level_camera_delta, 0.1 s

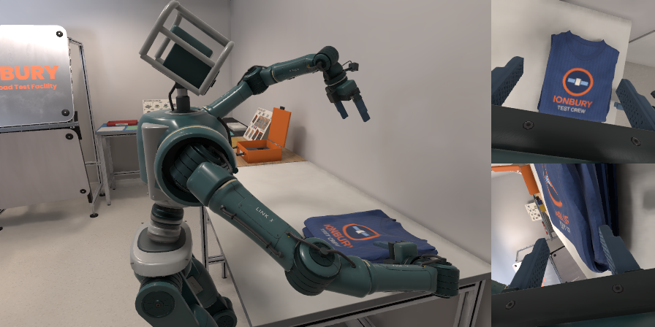R 366 492 755, -21 34 92, 7 94 -33, 60. L 354 142 1026, 52 85 8, 25 -6 -97, 110. Base. Camera 581, 0 28 96, 100 1 0

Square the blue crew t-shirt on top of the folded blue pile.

R494502505500500500500 L500500500 B500500500
